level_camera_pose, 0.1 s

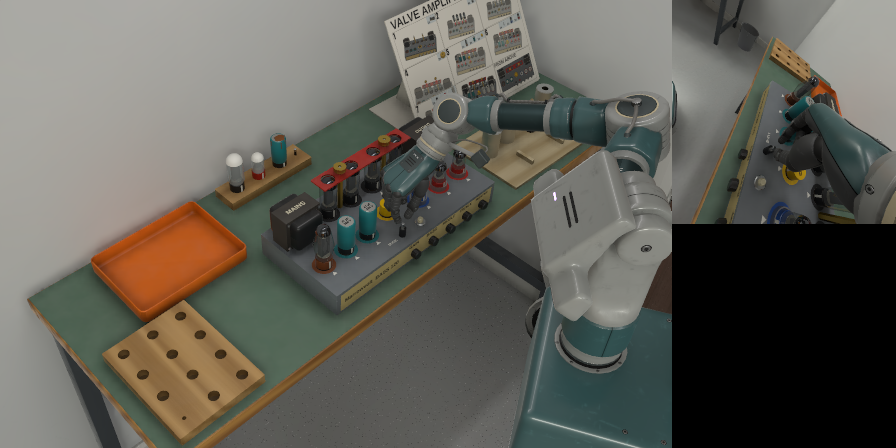R 127 1063 1098, -5 100 -2, -85 -5 -52, 2, tips 15 35 124, 16 58 126, 6 44 67, -10 42 60, -22 40 54. Base. Camera 1175, 0 70 71, 100 0 0
R532766525495600498415495448002t500500500i500500500m500500500r500500500l500500500 B500500500

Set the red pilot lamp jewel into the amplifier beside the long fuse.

R532759525495600498415495448003t500499500i499502500m500500502r500500502l501498503
